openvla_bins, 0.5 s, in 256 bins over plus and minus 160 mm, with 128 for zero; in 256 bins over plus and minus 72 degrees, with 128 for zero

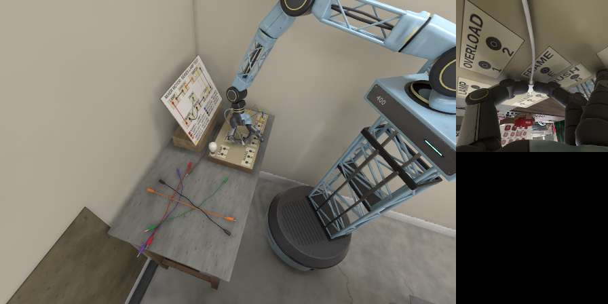R 84 -55 1166, 15 87 48, 95 -25 17, 6, tips 0 -18 156, 30 121 160, 0 11 159, -30 104 172. Base. Camera 1732, 6 -61 -79

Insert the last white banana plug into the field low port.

129 119 116 128 128 128 0 128 128 128 128 127 129 128 128 128 128 125 130 128 128 128
